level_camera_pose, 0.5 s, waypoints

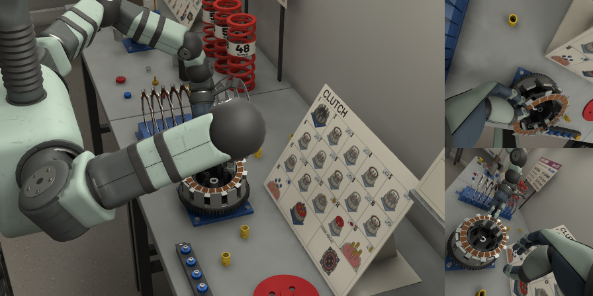R 19 861 1190, -8 98 17, 35 -13 93, 30, tips 13 18 104, 20 60 105, 5 61 105, -8 34 56. L -33 940 1358, 10 25 -96, 1 -97 -25, 0, tips 13 -34 105, 21 -44 105, 7 -46 105, -9 -36 47. Base. Camera 1054, -1 57 82, 100 1 0
R505715547492598517535487593030t500500500i500500500m500500500r500500500 L492735589510525404501403475000t500500500i500500500m500500500r500500500 B500500500

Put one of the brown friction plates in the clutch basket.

R505715548r500501500 L491734596511525404501403475007t500505500i498494500m500495500r500500501
